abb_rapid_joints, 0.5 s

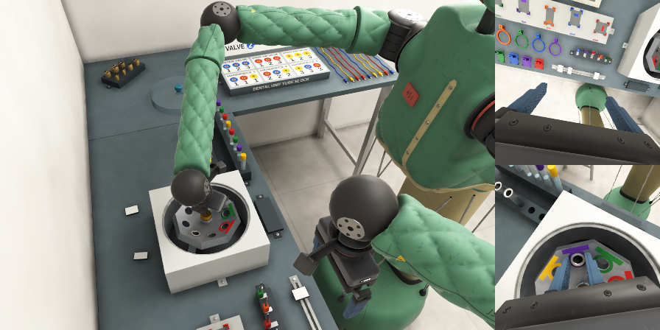R joints 97 18 -113 91 -72 97 23, 729 -27 111, -34 -37 -87, -72 69 -1, 27. L joints 109 71 -94 123 102 -98 53, 609 377 350, 0 0 -100, 0 -100 0, 110. Torso joints 693. Base. Camera 853 607 947, -23 -65 -73, -95 31 2
T_ROB_R: MoveAbsJ [96.8,18.5,-112.7,90.6,-72.5,97.0,22.5], vmax, fine, tool0;
T_ROB_R: g_MoveTo 27.4;
T_ROB_L: MoveAbsJ [108.6,71.3,-94.0,123.3,102.1,-97.9,52.6], vmax, fine, tool0;
T_ROB_L: g_MoveTo 110.0;
Set_torso [693.0];
Set_base [0.0,0.0,0.0];

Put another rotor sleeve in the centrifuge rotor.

T_ROB_R: MoveAbsJ [97.5,18.2,-112.5,90.1,-71.7,97.7,22.4], vmax, fine, tool0;
T_ROB_R: g_MoveTo 30.2;
T_ROB_L: MoveAbsJ [108.7,71.3,-94.0,123.2,102.2,-98.0,52.6], vmax, fine, tool0;
Set_torso [692.1];
